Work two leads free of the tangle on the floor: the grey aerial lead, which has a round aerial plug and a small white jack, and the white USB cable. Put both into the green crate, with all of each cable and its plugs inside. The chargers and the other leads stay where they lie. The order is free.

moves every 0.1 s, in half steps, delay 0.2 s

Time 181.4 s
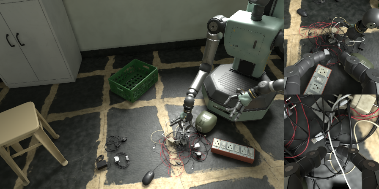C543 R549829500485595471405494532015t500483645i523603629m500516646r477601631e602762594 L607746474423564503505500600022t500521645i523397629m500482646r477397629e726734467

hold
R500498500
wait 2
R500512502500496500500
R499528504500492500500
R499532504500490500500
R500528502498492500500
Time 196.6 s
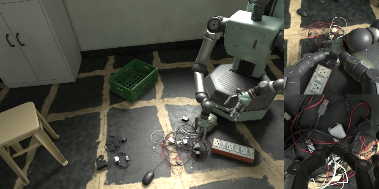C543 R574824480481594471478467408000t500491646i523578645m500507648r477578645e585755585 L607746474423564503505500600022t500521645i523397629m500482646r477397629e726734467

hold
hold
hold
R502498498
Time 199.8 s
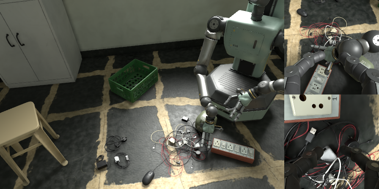C543 R583828469485591462472459413026t500477645i523601631m500521646r477602630e588754578 L607746474423564503505500600022t500521645i523397629m500482646r477397629e726734467

Rt500502499i500501499m500497499
Rt500501500i500502498m500500501
R500496500i500502498m500499500
R498480498t500504499i500501499m500494498r500499501
R494460497t500499500i500502498m500499500r500501499
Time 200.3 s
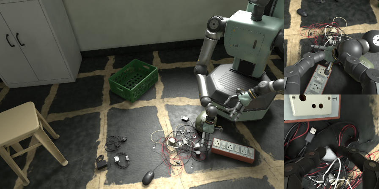C543 R583828469485591462472459413017t500482644i523601631m500517646r477602630e588754578 L607746474423564503505500600022t500521645i523397629m500482646r477397629e726734467

R484444498t500502499i500502498m500496499r500500499
R474436499t500499501i500504497m500502501r500501499
R457436503501496504500r500502498
R440442508501494508500i500502498
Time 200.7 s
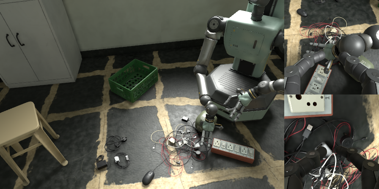C543 R582821468485591462472459413014t500483644i523600632m500514646r477601630e588754579 L607746474423564503505500600022t500521645i523397629m500482646r477397629e726734467

R428448511501492510500
R426450511501492510500
R440458508501494508500
R459472507501496506500
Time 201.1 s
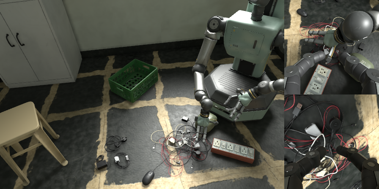C543 R570808470482591461477458412015t500482645i523603629m500515646r477600631e584753580 L607746474423564503505500600022t500521645i523397629m500482646r477397629e726734467

R475484505
hold
hold
hold
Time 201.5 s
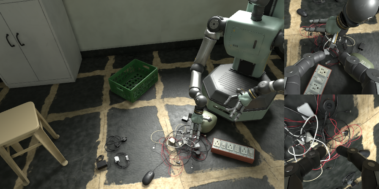C543 R560802471479590461482458411016t500482645i523603629m500515646r477600631e582752580 L607746474423564503505500600022t500521645i523397629m500482646r477397629e726734467

R502508502500506500500
R503520504502516500500
R507530505506526501500
R507536505506532501500
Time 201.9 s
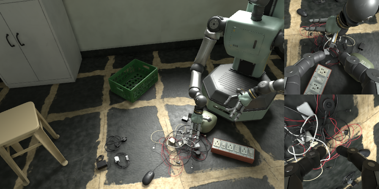C543 R560803471479590462481458411016t500482645i523603629m500515646r477600631e581752580 L607746474423564503505500600022t500521645i523397629m500482646r477397629e726734467

R507540507506534501500
R507542509508536501500
R509542507508536501500
R507540507506534501500
